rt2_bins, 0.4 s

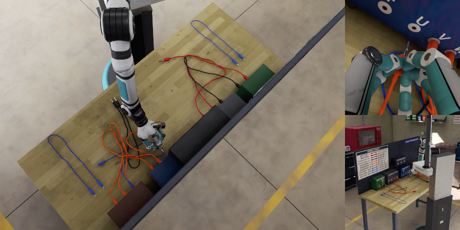R 701 -96 53, 70 24 -67, 11 -97 -23, 6, tips 0 -10 141, 7 -3 140, 6 7 141, -3 14 143, -11 -9 143. Base. Camera 952 -174 1351, -27 15 -95, 37 93 4

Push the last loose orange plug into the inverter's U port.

0 141 134 128 132 123 131 235 128 132 124 124 130 123 125 124 123 131 125 122 132 129 123 128 128 128
